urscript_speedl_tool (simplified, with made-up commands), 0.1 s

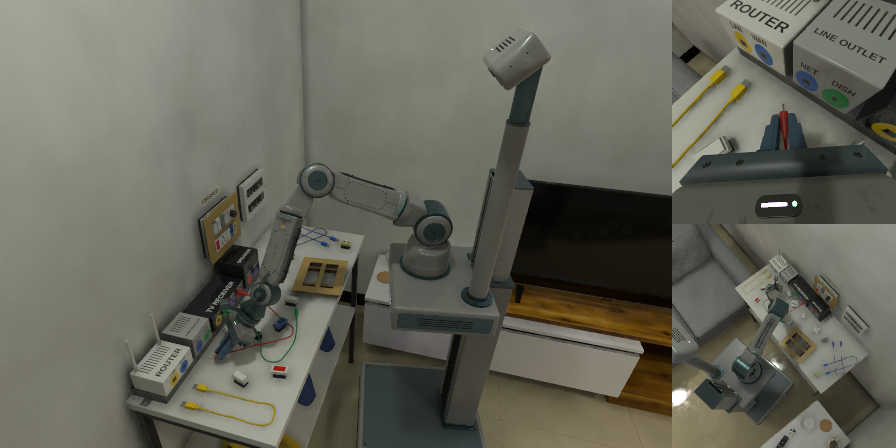R -326 930 839, -60 74 -31, -45 1 89, 11. Camera 961, 1 51 86, 100 -1 0

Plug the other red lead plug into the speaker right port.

speedl(in_tool([0.044, -0.003, -0.047, 0.00, 0.00, 0.00]), a=5)
rq_move(255)
